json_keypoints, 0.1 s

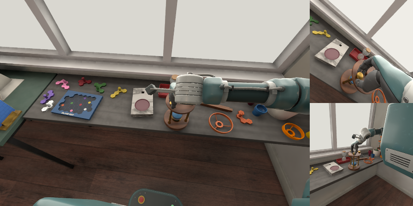R 474 -4 199, 0 2 -100, 99 12 0, 19, tips 16 29 124, 24 63 125, 6 63 125, -10 41 57, -21 41 52. Base. Camera 125 11 650, 59 11 -80, 18 -98 0
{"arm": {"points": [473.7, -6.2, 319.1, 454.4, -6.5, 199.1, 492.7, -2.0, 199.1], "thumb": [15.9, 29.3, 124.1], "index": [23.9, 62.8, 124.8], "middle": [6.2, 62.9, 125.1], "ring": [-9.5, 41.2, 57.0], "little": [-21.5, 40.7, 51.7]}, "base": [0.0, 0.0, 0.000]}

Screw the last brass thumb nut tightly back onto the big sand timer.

{"arm": {"points": [474.5, -6.9, 316.6, 463.5, -2.6, 196.6, 486.5, -9.5, 196.6], "thumb": [13.9, 39.5, 121.1], "index": [22.9, 58.3, 123.2], "middle": [5.6, 58.1, 122.8], "ring": [-10.6, 42.0, 56.1], "little": [-21.5, 41.7, 50.9]}, "base": [-0.1, 0.0, 0.000]}
